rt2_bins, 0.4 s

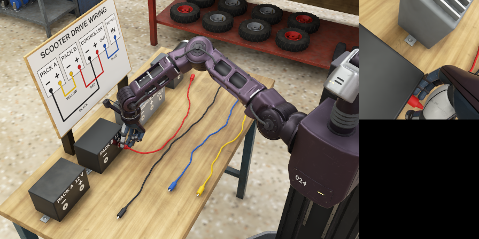R 300 -585 50, 56 10 -82, -80 -20 -57, 24, tips 12 21 104, 20 58 105, 6 58 105, -8 34 55, -18 33 50. Base. Camera 847 237 1072, -51 -52 -68, -71 70 0

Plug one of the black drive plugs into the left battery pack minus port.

0 120 157 181 97 126 128 172 128 128 128 128 128 128 128 128 128 128 128 128 128 128 128 128 128 128
